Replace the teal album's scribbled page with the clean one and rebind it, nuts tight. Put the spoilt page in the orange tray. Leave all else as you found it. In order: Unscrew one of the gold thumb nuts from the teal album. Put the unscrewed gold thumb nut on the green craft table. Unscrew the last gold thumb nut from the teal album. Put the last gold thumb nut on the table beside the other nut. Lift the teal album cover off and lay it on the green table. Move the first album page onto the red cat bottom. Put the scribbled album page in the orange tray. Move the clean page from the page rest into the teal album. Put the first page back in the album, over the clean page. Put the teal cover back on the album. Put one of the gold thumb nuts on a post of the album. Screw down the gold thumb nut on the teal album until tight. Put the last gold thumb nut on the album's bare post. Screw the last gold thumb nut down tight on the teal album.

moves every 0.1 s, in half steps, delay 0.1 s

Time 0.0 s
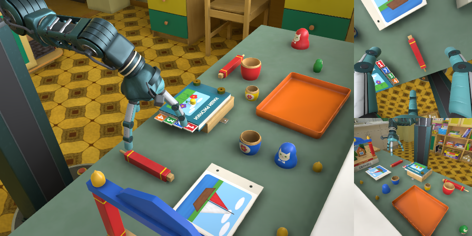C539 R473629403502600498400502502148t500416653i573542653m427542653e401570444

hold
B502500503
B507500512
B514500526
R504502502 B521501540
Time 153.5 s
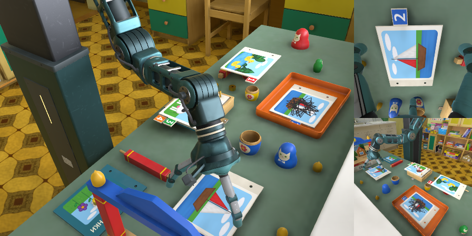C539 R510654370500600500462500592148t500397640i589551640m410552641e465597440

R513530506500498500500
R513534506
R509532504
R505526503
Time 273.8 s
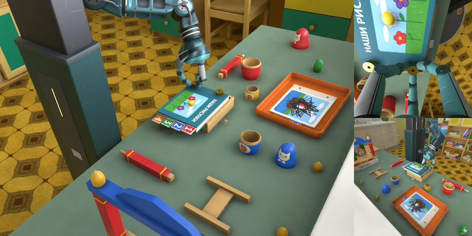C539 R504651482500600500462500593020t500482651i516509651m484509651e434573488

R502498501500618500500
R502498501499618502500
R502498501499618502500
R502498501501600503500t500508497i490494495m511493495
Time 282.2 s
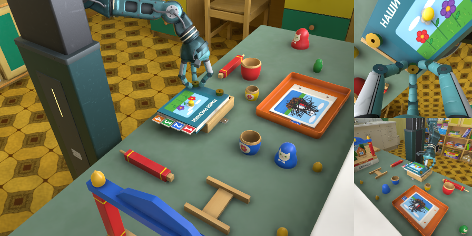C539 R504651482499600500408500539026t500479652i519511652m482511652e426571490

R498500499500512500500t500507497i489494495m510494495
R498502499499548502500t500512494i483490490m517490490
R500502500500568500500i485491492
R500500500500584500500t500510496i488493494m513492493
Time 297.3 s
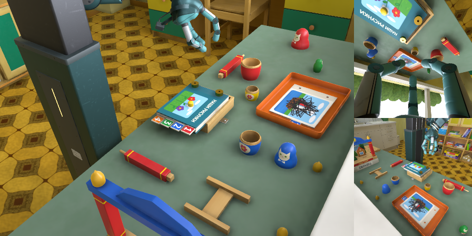C539 R513614480550587493543482589042t500471652i526515652m475515653e428572487

hold
hold
hold
hold
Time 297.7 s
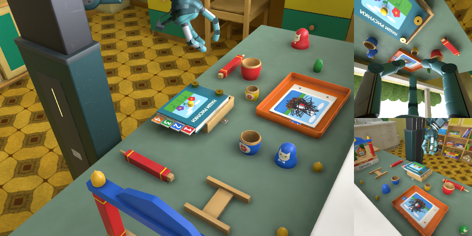C539 R513614480550587493543482589042t500471652i526515652m475515653e428572487

done
